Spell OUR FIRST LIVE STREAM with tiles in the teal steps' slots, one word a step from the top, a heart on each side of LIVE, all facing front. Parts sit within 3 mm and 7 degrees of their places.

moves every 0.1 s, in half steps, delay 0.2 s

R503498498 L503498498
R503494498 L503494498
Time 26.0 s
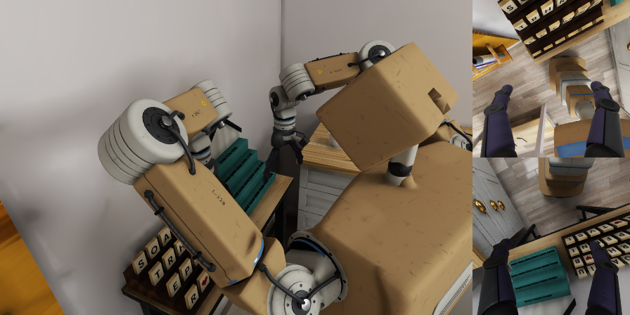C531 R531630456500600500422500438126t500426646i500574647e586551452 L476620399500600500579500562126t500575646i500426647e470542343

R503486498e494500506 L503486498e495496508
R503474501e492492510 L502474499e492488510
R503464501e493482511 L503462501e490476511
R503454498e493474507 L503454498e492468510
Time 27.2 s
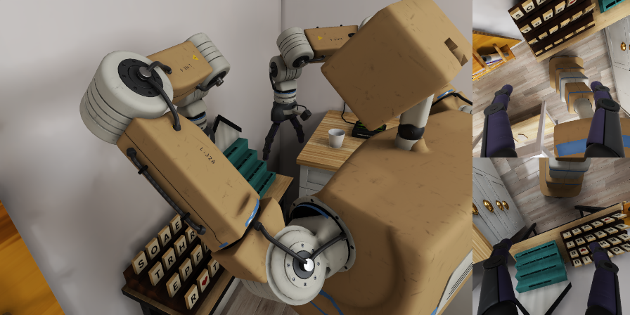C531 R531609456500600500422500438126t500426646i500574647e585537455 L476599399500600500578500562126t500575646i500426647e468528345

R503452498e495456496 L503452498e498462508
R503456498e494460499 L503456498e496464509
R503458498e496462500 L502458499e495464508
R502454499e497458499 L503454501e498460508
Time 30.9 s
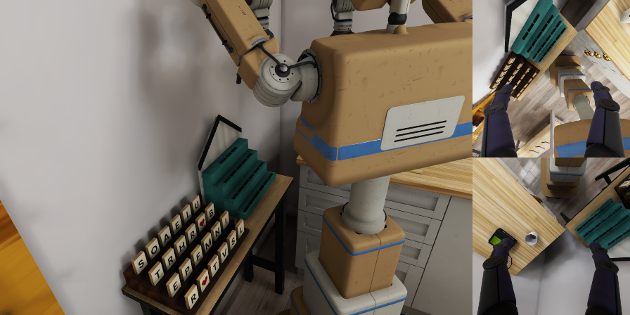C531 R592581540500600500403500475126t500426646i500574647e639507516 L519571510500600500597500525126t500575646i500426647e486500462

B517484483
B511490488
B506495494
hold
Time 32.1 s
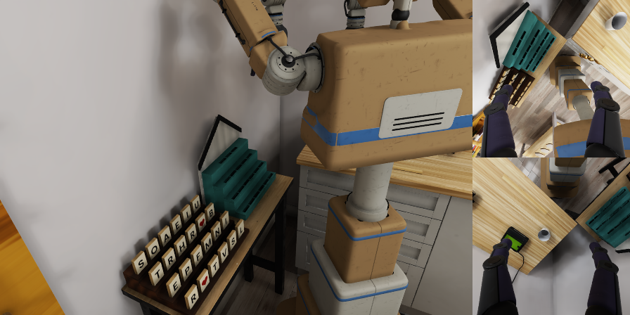C531 R604581551500600499402500481126t500426646i500574647e652508525 L530571526500600500598500519126t500575646i500426647e496500483

L492518495500494500500t500488500i500512500e491506501
L481536496500488500500t500489500i500511500e482506495
L469550491503482501500t500492500i500511500e475508487
L454564487503474501500t500494500i500511500e462514481
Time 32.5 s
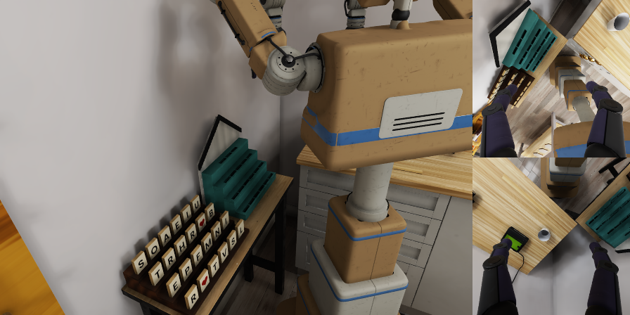C531 R604581551500600500402500481126t500426646i500574647e652508525 L528574525500600500598500521112t500565646i500436647e494500483

L441570481503466498500t500495500i500511500e451526481
L434568478503462498500t500494500i500511500
L433564476504462500500t500493500i500511500
L435558472503462501500t500492500i500511500
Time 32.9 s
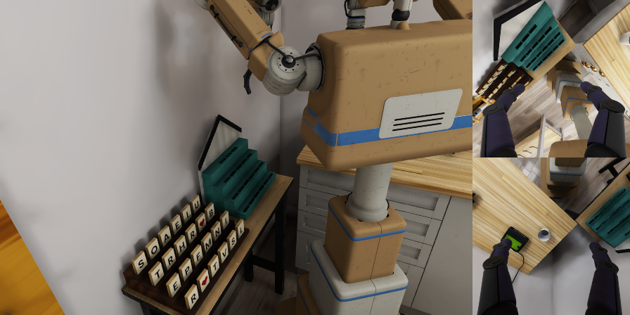C531 R604581551500600500402500481126t500426646i500574647e652508525 L518588523500600501591499540091t500557646i500449647e487503480

L440554469503462501500t500492500i500511500
L444552467503462501500t500492500i500512500
L443552465503460501500t500492500i500512500
L443550462503460501500t500492500i500512500
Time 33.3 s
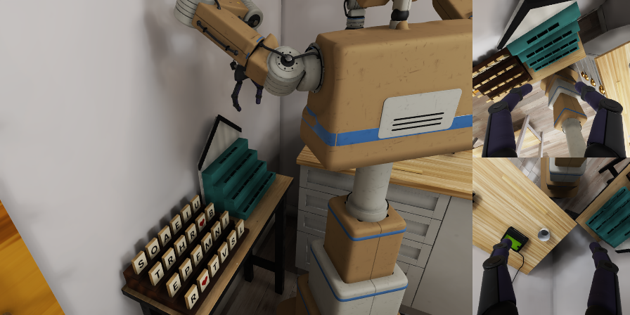C531 R604581551500600500402500481126t500426646i500574647e652508525 L506599518500600503579498561071t500548646i500460647e475512474

L447548460504462502500t500489500i500513500
L449548456504462502500t500488500i500506500
L451548455503460501500t500488500i500506500
L452546454503460501500t500487500
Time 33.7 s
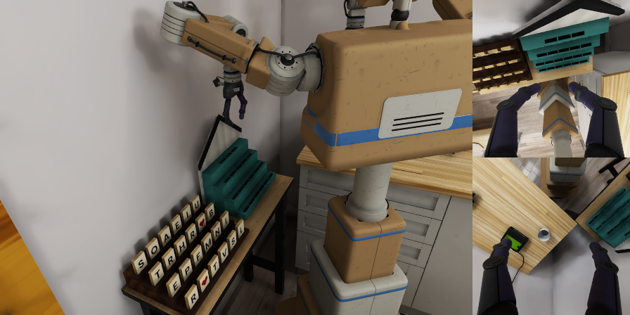C531 R604581551500600500402500481126t500426646i500574647e652508525 L493611510499600505557496582042t500535647i500477647e465522466

L456544452503462501500t500493498i500514496
L457544451503462501500t500495499i500502499
L461544449503462501500t500498500e478562443
L464542450504462502500e483562440
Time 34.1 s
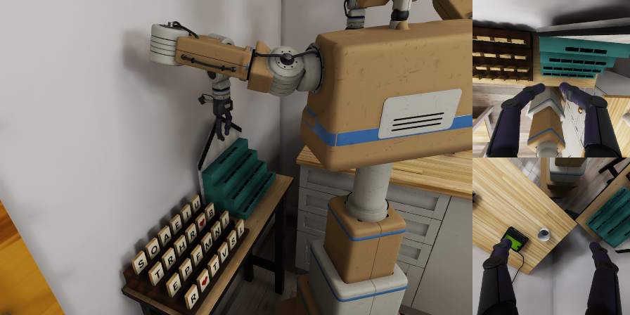C531 R604581551500600500402500481126t500426646i500574647e652508525 L484620502498600506535495593023t500522646i500483646e458532455

L466544446504462502500i500497501e488560436
L468544445503462501500
L471542443503462501500
L474544443503460501500e502536440
